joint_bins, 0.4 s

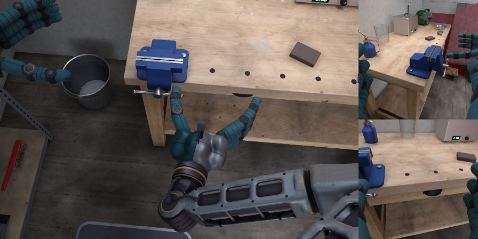R joints 52 77 24 138 157 101 -148, 635 -273 975, 94 -22 -25, -21 -98 6, 202, tips 0 -119 232, 37 117 235, 0 117 235, -37 117 235. L joints 46 57 19 94 57 63 -59, 727 182 1098, 36 -93 -10, -93 -36 3, 202, tips 0 120 232, 37 -117 234, 0 -117 234, -37 -117 234. Torso joints 232. Camera 217 -204 1840, 38 3 -92, 9 -100 0

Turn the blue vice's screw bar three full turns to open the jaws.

127 128 128 126 129 127 128 255 128 128 128 128 128 128 128 128 128 128 128 128 128 128 128 128 128 128 128 255 128 128 128 128 128 128 128 128 128 128 128 128 128
